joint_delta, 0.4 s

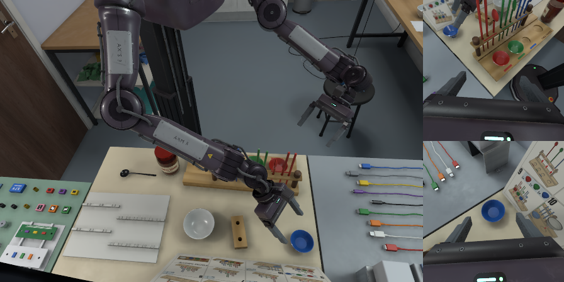R joints 23 42 -54 70 -6 -27 68, 602 -315 89, 67 -3 -74, -4 -100 0, 90. L joints 40 -16 38 32 -47 -88 -79, 542 -8 157, -24 -66 -71, -94 34 0, 110. Torso joints 945. Base. Camera 623 -640 831, -41 49 -77, 82 57 -9

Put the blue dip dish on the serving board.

R517459492425512534481500 L499499501501499499501500
